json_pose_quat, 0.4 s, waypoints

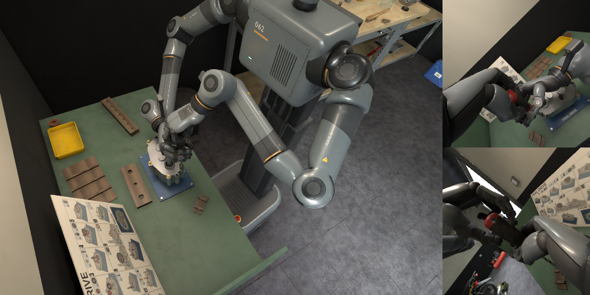R 419 -6 1089, -49 87 1, 87 49 -1, 4, tips 17 37 123, 24 57 125, 6 57 125, -14 57 121. L 433 -32 1142, 0 0 -100, -97 25 0, 28, tips 16 -24 124, 25 -68 125, 6 -68 125, -13 -40 66. Base. Camera 698 392 1807, -42 -39 -82, -77 63 10
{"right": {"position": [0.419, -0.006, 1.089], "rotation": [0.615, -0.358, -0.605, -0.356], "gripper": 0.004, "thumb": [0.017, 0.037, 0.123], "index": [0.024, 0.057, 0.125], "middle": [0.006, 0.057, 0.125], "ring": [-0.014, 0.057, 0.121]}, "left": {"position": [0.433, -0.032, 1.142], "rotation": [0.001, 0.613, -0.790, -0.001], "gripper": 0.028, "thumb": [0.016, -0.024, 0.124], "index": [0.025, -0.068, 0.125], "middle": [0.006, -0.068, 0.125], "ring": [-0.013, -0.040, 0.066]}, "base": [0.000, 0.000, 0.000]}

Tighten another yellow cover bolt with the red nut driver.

{"right": {"position": [0.418, -0.006, 1.089], "rotation": [0.616, -0.357, -0.605, -0.355], "thumb": [0.016, 0.037, 0.124], "index": [0.024, 0.056, 0.125], "ring": [-0.014, 0.058, 0.121]}, "left": {"position": [0.433, -0.031, 1.140], "rotation": [0.000, 0.406, -0.914, -0.003], "gripper": 0.011, "thumb": [0.018, -0.038, 0.121], "index": [0.025, -0.062, 0.123], "middle": [0.006, -0.061, 0.123], "ring": [-0.013, -0.040, 0.062]}, "base": [0.000, 0.000, 0.001]}
